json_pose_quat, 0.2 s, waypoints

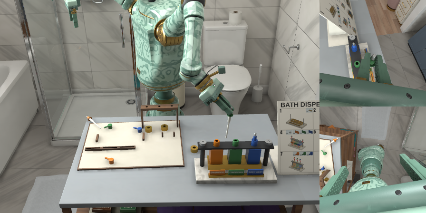R 443 -119 438, 0 0 -100, 0 -100 0, 110. L 44 783 313, -52 53 -67, 72 70 0, 12. Base. Camera 668 1741 1032, -29 -80 -53, -93 36 -3
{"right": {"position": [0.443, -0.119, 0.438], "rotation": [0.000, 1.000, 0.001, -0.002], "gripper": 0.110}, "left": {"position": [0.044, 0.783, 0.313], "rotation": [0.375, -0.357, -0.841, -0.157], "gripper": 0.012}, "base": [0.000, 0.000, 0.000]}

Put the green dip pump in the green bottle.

{"left": {"position": [0.029, 0.798, 0.300], "rotation": [0.411, -0.297, -0.850, -0.141], "gripper": 0.008}}
